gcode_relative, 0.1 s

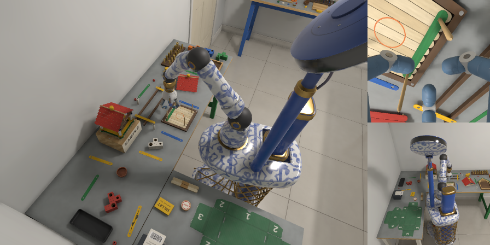R 451 -219 85, 2 0 -100, 97 -24 2, 35, tips 0 -27 133, 22 13 133, -21 13 133. Base. Camera 221 702 1183, 9 -59 -80, -98 -18 3

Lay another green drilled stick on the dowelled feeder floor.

G91 G1 X-0.1 Y0.2 Z8.7 A-0.1 B0.1 C3.4 S35.7
M100 (thumb) 0.0 1.2 0.7
